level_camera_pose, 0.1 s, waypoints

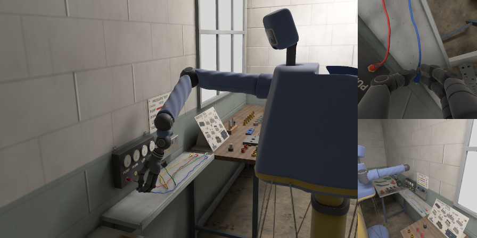R -211 709 1480, -46 89 -1, 49 24 -84, 6, tips 0 -14 174, 15 15 177, -15 16 177. Base. Camera 841, -1 24 97, 100 4 0
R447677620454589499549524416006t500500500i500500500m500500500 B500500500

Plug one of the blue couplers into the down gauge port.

R449672631446584503521517404000t500526486i500478490m500476489
